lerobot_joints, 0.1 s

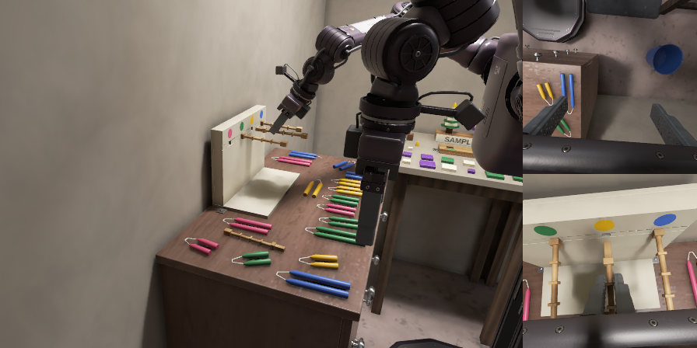R joints 112 15 -112 83 -63 -8 -22, 648 -41 190, 55 0 -84, 1 -100 0, 11. L joints 157 -5 118 119 35 48 148, 320 488 259, 0 0 -100, 0 100 0, 110. Torso joints 736. Base. Camera 301 953 501, 33 -86 -40, -93 -37 3
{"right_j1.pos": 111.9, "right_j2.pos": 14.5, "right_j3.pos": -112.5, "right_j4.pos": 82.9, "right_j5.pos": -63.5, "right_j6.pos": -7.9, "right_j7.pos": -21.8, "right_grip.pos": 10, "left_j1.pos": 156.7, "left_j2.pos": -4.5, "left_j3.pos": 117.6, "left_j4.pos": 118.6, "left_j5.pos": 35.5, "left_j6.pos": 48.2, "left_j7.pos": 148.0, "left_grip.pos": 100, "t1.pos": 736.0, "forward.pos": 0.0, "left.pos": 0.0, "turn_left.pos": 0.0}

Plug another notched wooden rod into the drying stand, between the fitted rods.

{"right_j1.pos": 111.4, "right_j2.pos": 14.1, "right_j3.pos": -112.6, "right_j4.pos": 80.1, "right_j5.pos": -62.4, "right_j6.pos": -6.5, "right_j7.pos": -24.1, "right_grip.pos": 0, "left_j1.pos": 156.6, "left_j2.pos": -4.5, "left_j3.pos": 117.6, "left_j4.pos": 118.6, "left_j5.pos": 35.5, "left_j6.pos": 48.2, "left_j7.pos": 148.0, "left_grip.pos": 100, "t1.pos": 736.0, "forward.pos": 0.0, "left.pos": 0.0, "turn_left.pos": 0.0}
